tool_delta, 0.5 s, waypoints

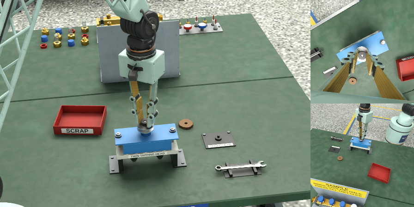R -62 946 1300, 0 100 0, -88 0 47, 28. Base. Camera 1137, -2 57 82, 100 3 0

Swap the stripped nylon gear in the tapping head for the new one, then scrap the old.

R500500500500500489511 B500500500
